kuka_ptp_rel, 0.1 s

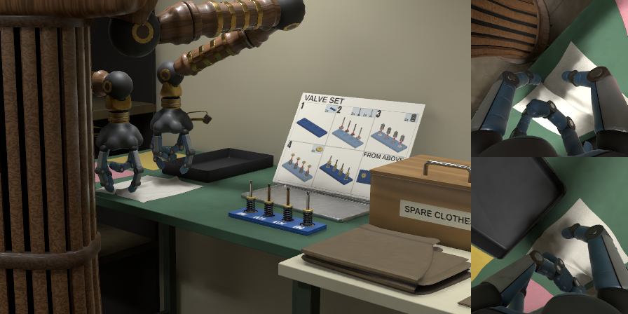R joints 57 99 -117 132 78 -64 -69, 488 -250 891, 0 0 -100, -82 57 0, 0, tips 0 35 117, 47 0 179, 0 -6 142, -47 0 178. L joints 5 74 -104 126 69 -89 -2, 319 -133 871, 0 0 -100, 57 82 0, 75, tips 0 47 179, 37 0 179, 0 -47 179, 26 0 114. Torso joints 335. Base. Camera -1744 -708 1377, 97 11 -20, 12 -99 0

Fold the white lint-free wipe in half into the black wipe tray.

R: PTP_REL {A1 -0.03, A2 -0.37, A3 -0.43, A4 -0.17, A5 -0.55, A6 0.09, A7 0.07}
L: PTP_REL {A1 0.00, A2 -0.07, A3 -0.10, A4 -0.03, A5 -0.12, A6 0.04, A7 0.00}
L: GRIP(75.1)
